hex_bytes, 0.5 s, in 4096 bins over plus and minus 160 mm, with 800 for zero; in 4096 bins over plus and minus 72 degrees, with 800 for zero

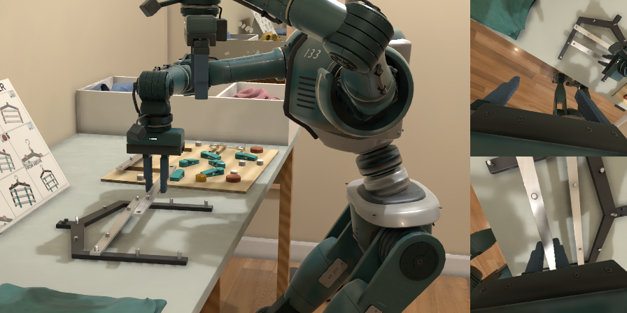R -155 458 1536, 0 100 1, -99 0 11, 19. L -57 210 1301, 0 100 0, -11 0 99, 110. Base. Camera 556, 0 25 97, 100 -2 0

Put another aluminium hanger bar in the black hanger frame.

8577EC86F800800800E7E800800800800800800000800800800
